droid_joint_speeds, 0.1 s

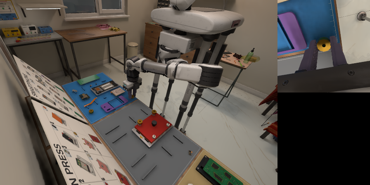R joints -68 107 82 146 74 81 12, 508 -37 30, -1 0 -100, -100 0 1, 25. Torso joints 494. Base. Camera 940 442 556, -57 -55 -61, -73 68 7

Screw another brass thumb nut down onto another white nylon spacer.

[-0.43, 0.09, -0.53, -0.12, -0.48, 0.25, 0.09, 0.83, 0.000, 0.000, 0.000, 0.00]
